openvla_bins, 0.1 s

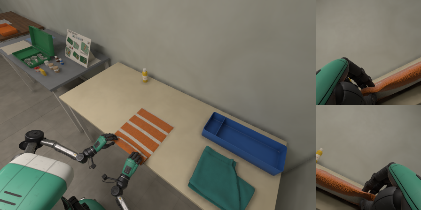R -146 319 968, 26 -25 93, 33 -88 -33, 7, tips 15 35 125, 21 58 126, 4 57 126, -12 52 122, -28 53 109. L -288 241 1038, 68 -1 73, -33 89 32, 8, tips 15 -36 124, 20 -59 126, 4 -59 125, -13 -55 122, -28 -56 109. Base. Camera 1761, 1 -68 -74

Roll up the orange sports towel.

128 127 128 118 124 132 0 128 128 128 128 128 128 128 128 128 128 128 128 128 128 128 129 127 128 118 124 132 0 128 128 128 128 129 128 128 128 128 128 128 128 128 128 128 128 128 128
